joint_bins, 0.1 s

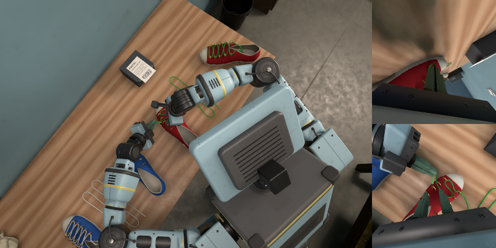R joints 135 7 -93 84 98 -71 18, 537 89 118, 14 30 -94, 86 -51 -4, 26. L joints 122 55 -98 104 112 -37 100, 573 147 59, 28 -71 -65, 81 -19 56, 2. Torso joints 311. Base. Camera 321 182 1175, 14 -13 -98, -64 -77 1

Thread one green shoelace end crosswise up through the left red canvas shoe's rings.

128 128 128 128 128 128 128 60 131 128 125 130 123 129 135 0 128 128 128 128
